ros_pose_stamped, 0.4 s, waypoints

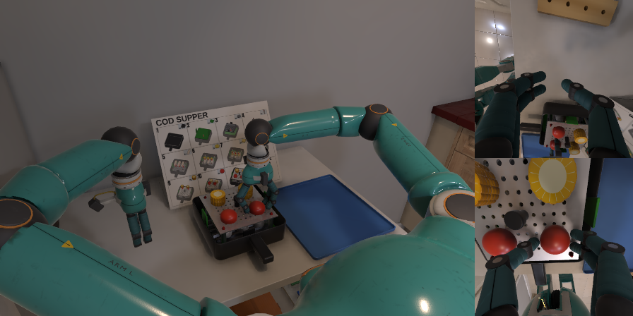R 499 -100 97, -1 0 -100, -15 -99 0, 48, tips 0 -32 145, 12 33 146, -12 33 147. L 501 238 164, 0 -1 -100, 100 -8 0, 24, tips 0 20 145, 12 -20 147, -12 -20 146. Base. Camera -96 362 712, 71 -47 -52, -55 -83 0
right_pose: {position: {x: 0.4989, y: -0.1004, z: 0.0968}, orientation: {x: 0.997, y: -0.077, z: -0.006, w: 0.001}}
right_gripper: {position: 0.0475}
right_thumb: {thumb_x: 0.0000, thumb_y: -0.0316, thumb_z: 0.1454}
right_index: {index_x: 0.0115, index_y: 0.0331, index_z: 0.1463}
right_middle: {middle_x: -0.0115, middle_y: 0.0330, middle_z: 0.1466}
left_pose: {position: {x: 0.5010, y: 0.2376, z: 0.1639}, orientation: {x: 0.735, y: 0.679, z: -0.003, w: 0.001}}
left_gripper: {position: 0.0235}
left_thumb: {thumb_x: 0.0000, thumb_y: 0.0205, thumb_z: 0.1452}
left_index: {index_x: 0.0115, index_y: -0.0203, index_z: 0.1468}
left_middle: {middle_x: -0.0115, middle_y: -0.0200, middle_z: 0.1464}
base: {forward: 0.0000, left: 0.0000, turn_left: 0.000}

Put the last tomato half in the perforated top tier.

right_pose: {position: {x: 0.4937, y: -0.1128, z: 0.1499}, orientation: {x: 0.997, y: -0.081, z: 0.000, w: -0.001}}
right_gripper: {position: 0.0488}
right_thumb: {thumb_x: 0.0000, thumb_y: -0.0338, thumb_z: 0.1454}
right_index: {index_x: 0.0115, index_y: 0.0328, index_z: 0.1463}
right_middle: {middle_x: -0.0115, middle_y: 0.0322, middle_z: 0.1466}
left_pose: {position: {x: 0.5011, y: 0.2376, z: 0.1641}, orientation: {x: 0.734, y: 0.679, z: -0.001, w: 0.000}}
left_gripper: {position: 0.0230}
left_thumb: {thumb_x: 0.0000, thumb_y: 0.0207, thumb_z: 0.1453}
left_index: {index_x: 0.0115, index_y: -0.0200, index_z: 0.1470}
left_middle: {middle_x: -0.0115, middle_y: -0.0194, middle_z: 0.1464}
base: {forward: 0.0001, left: 0.0000, turn_left: 0.000}
